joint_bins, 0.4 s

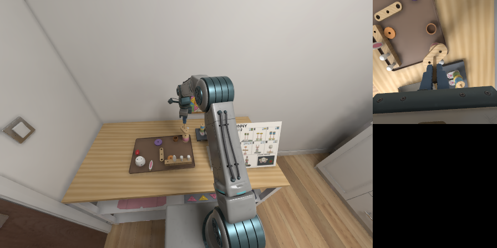R joints -8 43 5 81 -4 57 -64, 644 113 966, -1 0 -100, 98 -21 -1, 7. Torso joints 547. Base. Camera 5 145 1562, 71 -5 -70, -7 -100 0

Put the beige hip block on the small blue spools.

151 131 142 116 119 139 63 1 128 128 128 128
